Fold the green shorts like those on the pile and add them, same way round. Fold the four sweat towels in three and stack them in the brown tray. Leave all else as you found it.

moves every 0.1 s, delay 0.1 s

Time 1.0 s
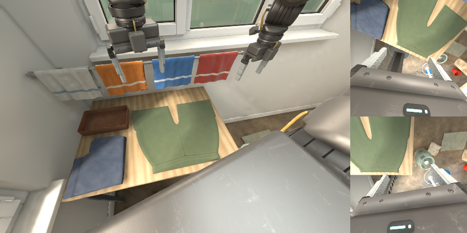C553 R579577364500600500591500542110e614497314 L475555331500600500591500542111e446477265 E475553

hold
R500502500 L500502500
R500508500e500508500 L500508500e500508500
R500517500e500517500 L500517500e500517500
R500525500e500524500 L500525500e499524500
R500528500e501526501 L499528500e499525501
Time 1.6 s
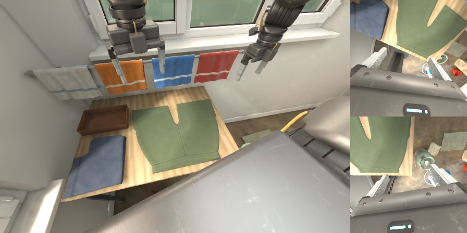C553 R579578364500600500591500542110e614498314 L475556331500600500591500542111e446477266 E475553

R500527500e501526501 L499528500e499525501
R499524499e501524500 L499524499e500523500
R499521499e500522500 L500521499e500522500
R500521499e500522500 L500521499e500522500
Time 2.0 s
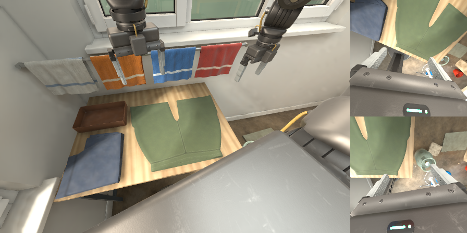C553 R579579364500600500591500542110e614498314 L474557331500600500591500542111e445477266 E475553

R500521500e500522500 L500521500e500522500
R500518500e499520499 L500518500e501521498
R500511500e498514498 L500511500e501516497
hold
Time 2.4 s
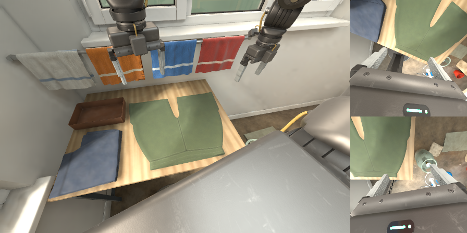C553 R579578364500600500591500542110e614498314 L475557331500600500591500542111e445477266 E475553

hold
hold
hold
hold
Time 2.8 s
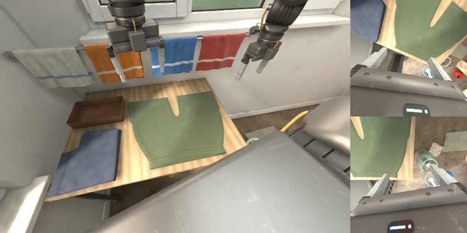C553 R579577364500600500591500542110e614497314 L475555331500600500591500542111e446476265 E475553

L497504501500495500500
L494507502501489499496
L492510502501486499500
L491510503502485499494
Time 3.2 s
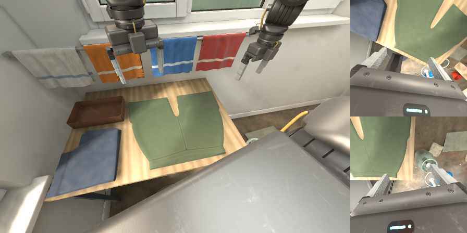C553 R579577364500600500591500542110e614497314 L474556331500600500588500548111e444477266 E475553

L491511503501485499500
L492511503501485499500
L492512503501484499500
L491512504502484500495
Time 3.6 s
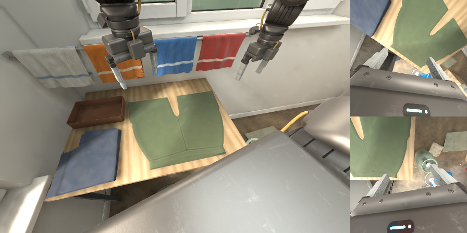C553 R579577364500600500591500542110e614497314 L470561333501600502576498565105e440478268 E475553

L490512504502483500500
L491513504502483499500
L491513504502483499500
L491513505502483499495
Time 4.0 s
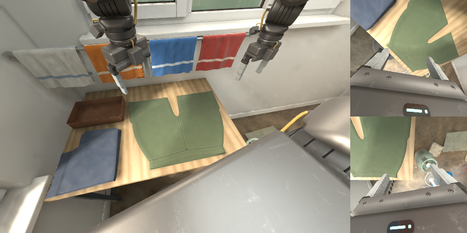C553 R579577364500600500591500542110e614497314 L467565334501600505560495580100e435480271 E475553

L490514505501482499500
L490514505501481499500
L489515505502481499500
L489515505502481499495
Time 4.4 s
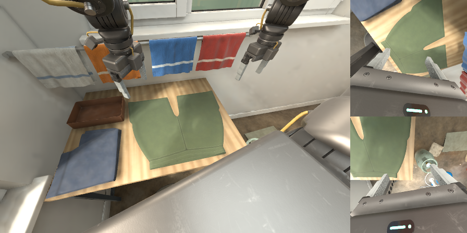C553 R579577364500600500591500542110e614497314 L463571336501600507539493592095e431484274 E475553

L490515505502481499500
L490515505502481499500
L490516506502481499500
L489516506502481499495
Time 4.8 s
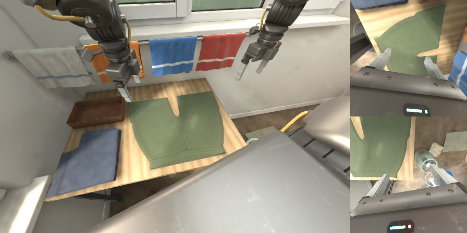C553 R579577364500600500591500542110e614497314 L459577338501600510513490599090e427487277 E475553

L490517506502480499500
L490517506502480499497
L489517507502479499500
L489517507502480499497
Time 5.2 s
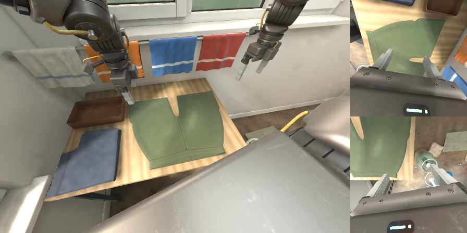C553 R579577364500600500591500542110e614497314 L455583341499599512486488598082e423492281 E475553

L489517507502480498500
L491516506503482497500
L494510504502488498500
L497505501501495499500
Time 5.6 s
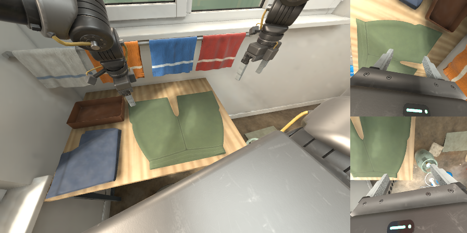C553 R579577364500600500591500542110e614497313 L451590344498599515461486591079e419497284 E475553

hold
hold
hold
L497506503502492498496
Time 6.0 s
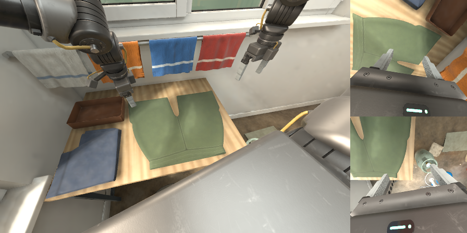C553 R579577364500600500591500542110e614497314 L451591344498599515456486589079e418498284 E475553

L493512506504485496493
L491516507505481495500
L490516507505481495496
L491516507504480495500
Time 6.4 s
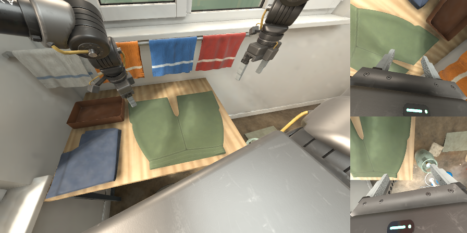C553 R579577364500600500591500542110e614497314 L449595346500598519443484580072e414501286 E475553

L492516507504480495497
L492516507505481495500
L492516507505481495497
L491516507505482495500
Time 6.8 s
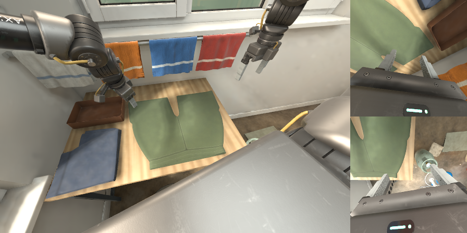C553 R579577364500600500591500542110e614497314 L445601349500597525422485561065e409508288 E475553

L492516507504482496497e493513504
L491517507504482496500e494514505
R500500500 L492517509505481496496e495514505
L491518509505482495500e493517505
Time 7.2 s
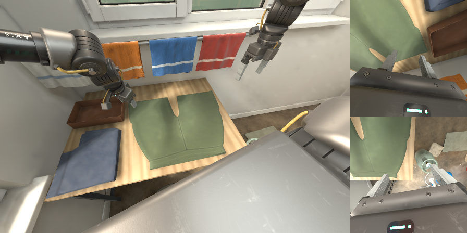C553 R579577364500600500591500542110e614497314 L442608352499595530409487539059e405513289 E475553

L491519509505482495500
L490519509504483495500
L491519510504483496495
L491519511504484496500
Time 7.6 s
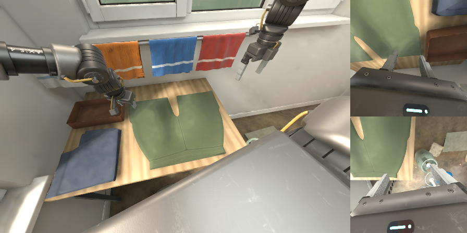C553 R579577364500600500591500542110e614497314 L439615355498593536402492515055e403520291 E475553

L491521511504484496497
L490521512504484496500
L490522513504485496500
L490522514504489498500
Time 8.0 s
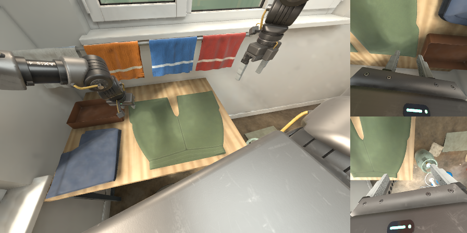C553 R579577364500600500591500542110e614497314 L435623360494592540400497493047e402528294 E475553

L490524516503493499496
L489527520503496500500
L488531525503499500500
L487532528504500500500
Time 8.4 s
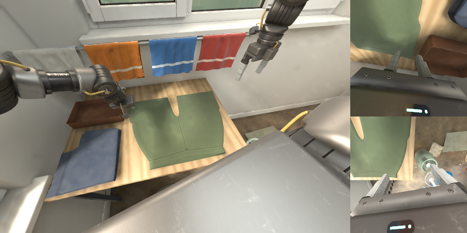C553 R579577364500600500591500542110e614497314 L431633366492590543402500481043e403538296 E475553

L488529526e505535505
L492519517502500501500
L497508507501500501497
hold
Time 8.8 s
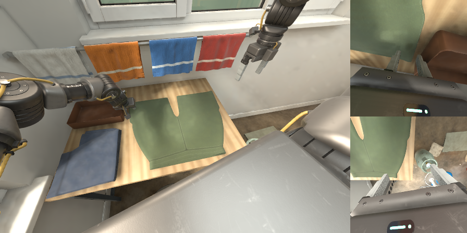C553 R579578364500600500591500542110e614498314 L427644375491589545402500481043e405551298 E475553

L500499500501500500497
L500499500
hold
hold
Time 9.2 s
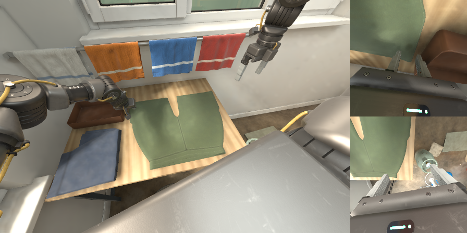C553 R579578364500600500591500542110e614498314 L426645376491588546402500481040e405551299 E475553

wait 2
R501500499
R502502499500501501500
R505505498500502502500
R508508497500503503500
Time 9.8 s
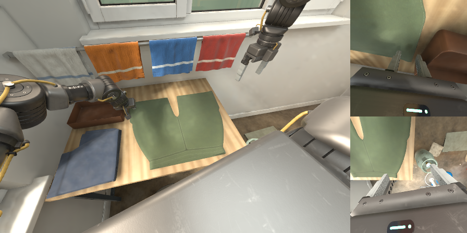C553 R579578364500600500591500542110e615498314 L427644376491588546402500481040e405551298 E475553

R511511496499504504500
R512515495499506505500e518517493
R513519494499507506500e521521491
R512523492498507507500e523526491
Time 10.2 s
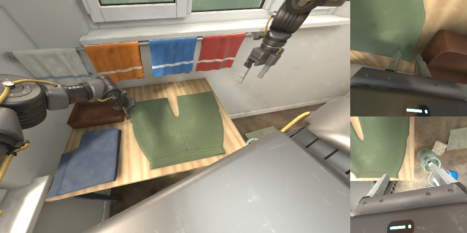C553 R583583362493600499593507535110e623505311 L427644376491588546402500481040e405551298 E475553

R510527491498506509500e525533492
R506532490497506510500e526538492
R501537489496506511500e524542494
R494541488495506511500
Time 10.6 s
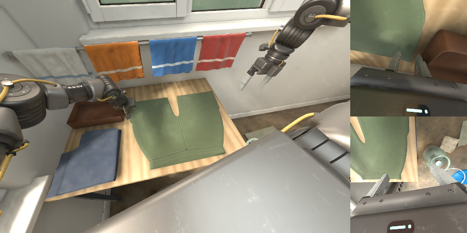C553 R587592359483598498595517528110e630515308 L427644376491588546402500481040e405551298 E475553

R485544487495505512500
R476546486495503513500e515559501
R466547485494501514500e510564505
R456546485494499514500e501565511
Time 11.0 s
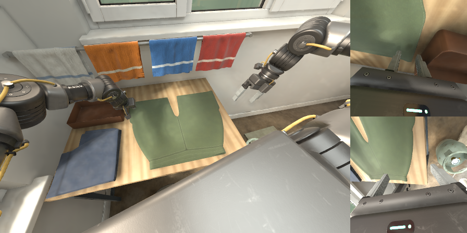C553 R582609354466594493592534520110e638535307 L427644376491588546402500481040e405551298 E475553

R444544484493497514500e493567516
R433539483494495514500e485566520
R424533481494492514500e475562527
R417527477494489513500e466559531
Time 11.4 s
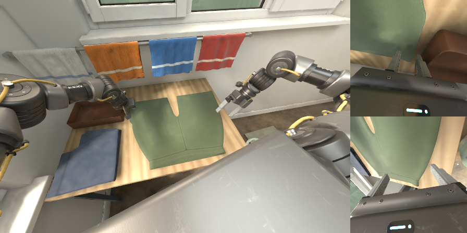C553 R561626348450585484583553519110e636561313 L426644376491588546402500481040e405551298 E475553

R411520474495486513500e456554536
R408512470497484511500e448547538
R408505466499482510500e440537540
R412498462501480508500e433527541
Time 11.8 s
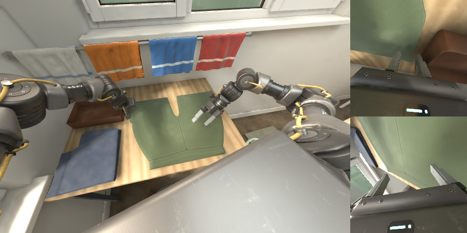C553 R527635338441574468568567528110e619583327 L426644376491588546402500481040e405551298 E475553

R416493457502479507500e428518540
R424490454504478505500e424507538
R431489450506477503500e420498535
R442489451508477501500e420486531
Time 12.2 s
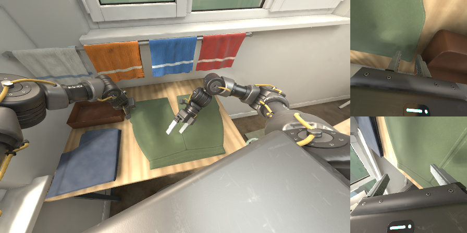C553 R494633322445569453551572547110e591591343 L427644376491588546402500481040e405551298 E475553

R452491451510477500500e420479525
R461494453512477499500e421472520
R470497456514478498500e424468513
R479499461515478497500e425462507
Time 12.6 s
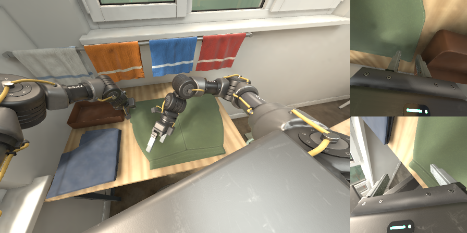C553 R473630301463577448530563572110e552580354 L427644376491588546402500481040e405551298 E475553

R486502467516480496500e431459501
R492506474517481496500e436458496
R497508480517483496500e442459491
R501509487517484496500e447460487
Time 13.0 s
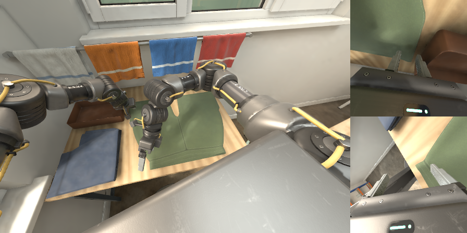C553 R467631290478588457513546588110e532569354 L427644376491588546402500481040e405551298 E475553

R503508493517486495500e453462484
R505509498516487495500e457463482
R506508502515489496500e463466481
R506507505514490496500e468471481
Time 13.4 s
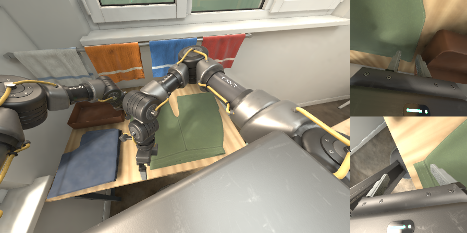C553 R468635287491596475497525597110e513554349 L427645376491588546402500481040e405551298 E475553

R505504507513491497500e472474481
R506505507511493497500e478480484
R505503507509495498500e483483486
R503502507508496498500e486486489
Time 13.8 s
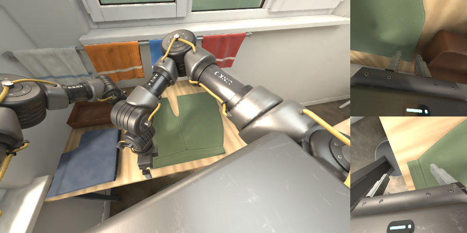C553 R471637289498600492486508599110e502543342 L427644376491588546402500481040e405551299 E475553

R503502505506497498500e489491491
R501501503503498499500e494494494
R501500502
hold
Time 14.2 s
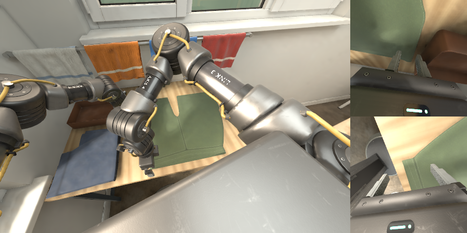C553 R472638291500600500481500598110e498539338 L427644376491588546402500481040e405551299 E475553

hold
hold
R499505500500500500488 L500502501
R498510501501500500473 L500505503
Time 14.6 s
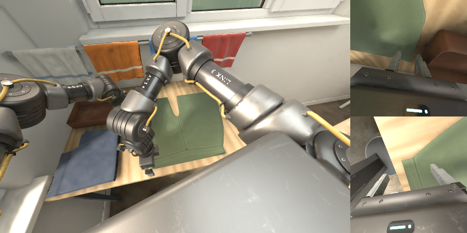C553 R472637291500600500481500598110e498539338 L427644376491588546402500481040e405551298 E475553

R498514501 L500507504
R498515501500500500465 L500508505
R498516501 L500508504500501500500
R497516502500500500478 L500508504
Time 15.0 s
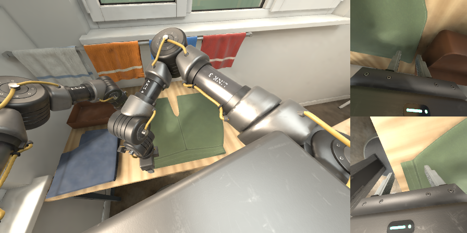C553 R471642292500600500481500598073e497543337 L427646377491588546402500481040e406553299 E475553

R498516502 L499507505
R498516501500500500486 L500507505
R498515501 L500507504
R498513501 L500507503
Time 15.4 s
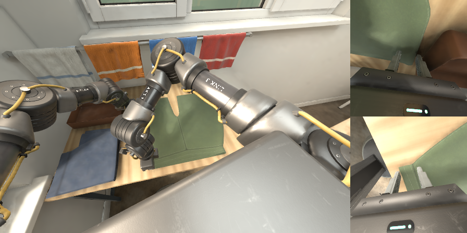C553 R470648292500600500481500598039e496549338 L426649379491588546402500481040e408556299 E475553

R499507501
L500501501
hold
hold
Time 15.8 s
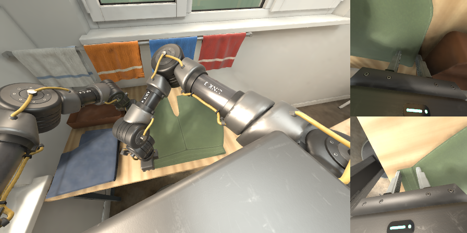C553 R469652293500600500481500598039e496552338 L426651380491588546402500482040e409558300 E475553

R500500500
L500500500
R500502500 L500501500
hold
R500503499
L500500501
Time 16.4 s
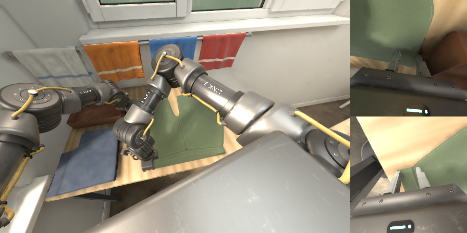C553 R469652293500600500481500598039e496552338 L426651380491588546402500482040e410558300 E475553

R500503500 L500501501
R500503500
L500501500499500500500
R500502500
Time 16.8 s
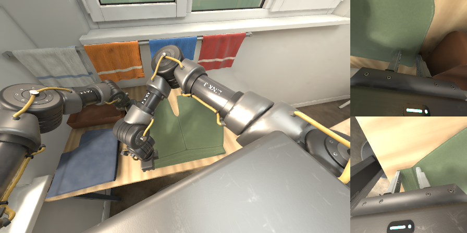C553 R469653293500600500481500598039e496553338 L426652381491588546402500482040e410558300 E475553

hold
hold
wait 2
L499501501
R500503500 L499502501
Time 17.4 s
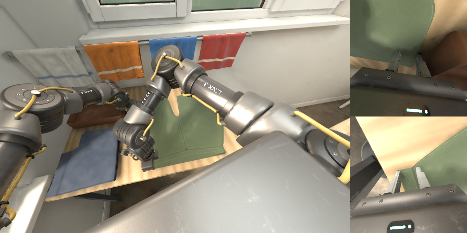C553 R469653293500600500481500598039e496553338 L426652381491589546402500482040e410559300 E475553

hold
hold
L500502501
hold
L500502501
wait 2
R500503500500500500495 L500503501500500500495
hold
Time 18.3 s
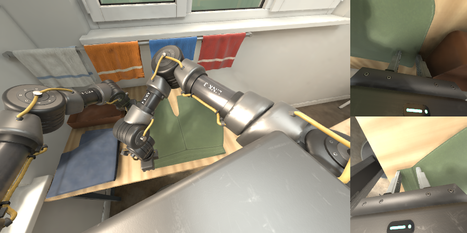C553 R469653293500600500481500598039e496553338 L426652381491589546402500482039e411559300 E475553

hold
hold
R500503500500500500494 L499503500500500500494
hold
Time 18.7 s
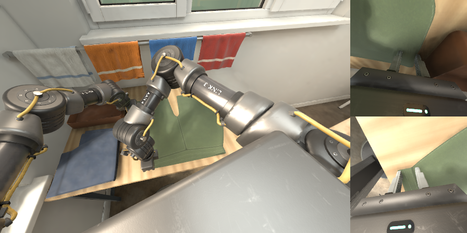C553 R469653293500600500481500598034e496553338 L426652381492588546402500482035e411559300 E475553

hold
hold
R500503500500500500494 L499504501500500500495
hold
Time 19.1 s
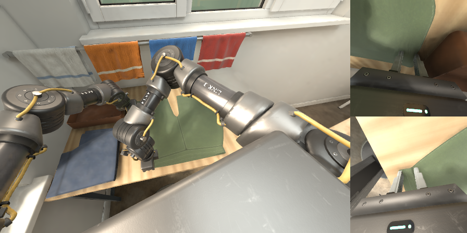C553 R469653293500600500481500598029e495553338 L426652381492588546402501482029e410559300 E475553

L498503500
hold
R500504501500500500494 L499504500499499501494
L499504501
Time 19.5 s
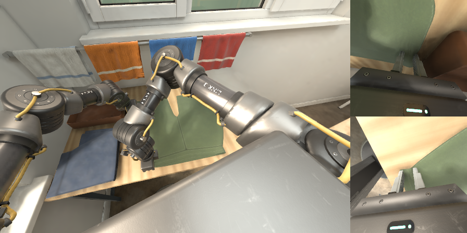C553 R469653293500600500481500598024e495553338 L426652381492588546402501482025e410559300 E475553

R500503500
L500503500
R500503500499500500494 L499504500500500500495
hold
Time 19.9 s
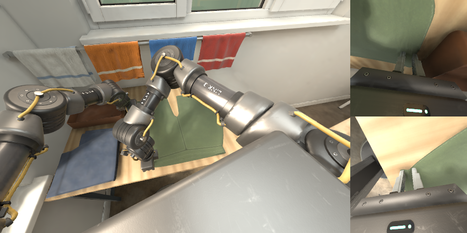C553 R469653293500600501481499598019e495553338 L426652381491588546402500481019e411560301 E475553

hold
hold
R500504499500500500495 L500503500499500500495
hold
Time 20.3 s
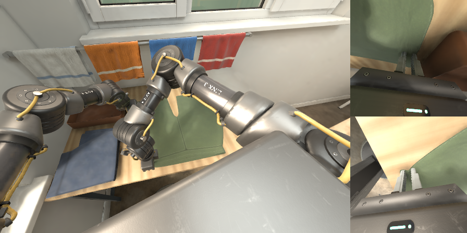C553 R469653293500600500481500598015e496553338 L426652381491588546402500481015e411559300 E475553

L500504500
R500503499
R500503499499500500494 L500504500500501500497
hold
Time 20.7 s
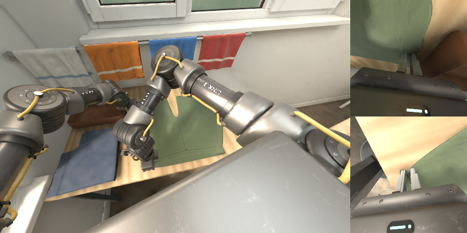C553 R469653293500600501481499598012e495553338 L426652381491588546402500481010e411559300 E475553

hold
hold
L500504500500500500495
hold
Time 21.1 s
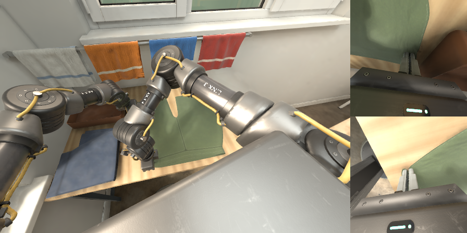C553 R469653293500600500481500598004e496553338 L426652381491588546402500482004e410559300 E475553

hold
hold
hold
hold
hold
R500504500
hold
R500503500
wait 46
L501501499
L501497498
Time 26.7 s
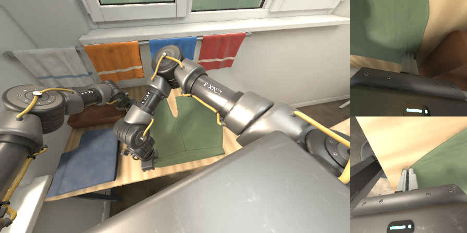C553 R469653293500600500481500598004e496553338 L426652381491588547402500482000e410559300 E475553

L501493497499499499500e494497498
L501490496e493498499
L502489496
L502491496
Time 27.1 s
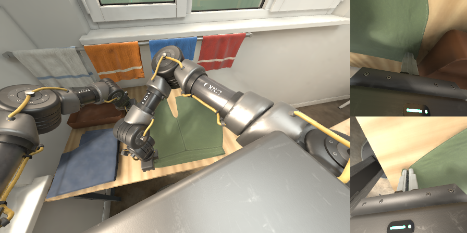C553 R469653293500600500481500598004e496553338 L427650380491589546402500481000e408559300 E475553

L501494498
L500498499
hold
hold
L502501500497500500514
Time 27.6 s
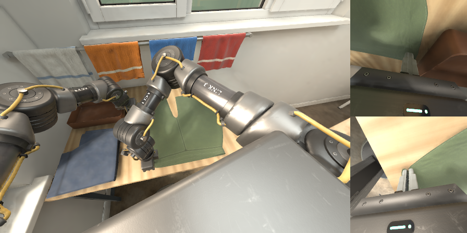C553 R469653293500600500481500598004e496553338 L427648379492589546402501481000e407557299 E475553

L505501500495500500531
L507501499493500499500
L507501499492500499540
L506502499492500499533
